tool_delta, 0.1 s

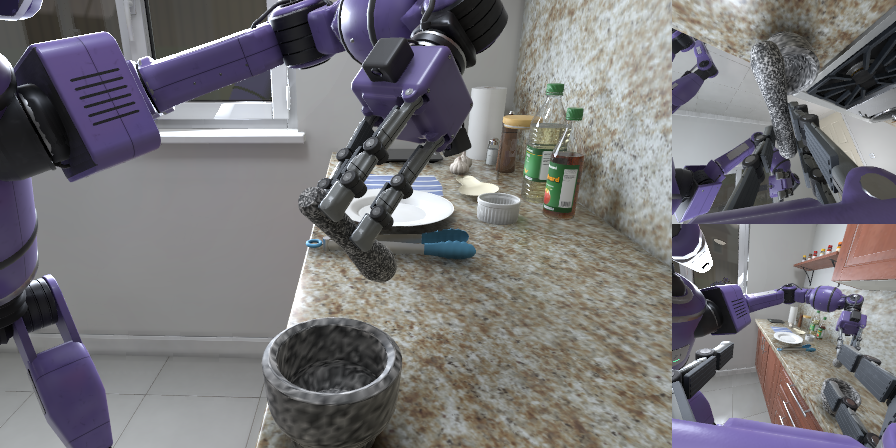R -313 56 305, 45 7 89, 89 5 -45, 128. L 3 137 410, -53 69 -50, 69 0 -73, 26. Camera 1268, 0 35 94, 100 1 0

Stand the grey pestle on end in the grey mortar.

R500500500 L475518521481486489474
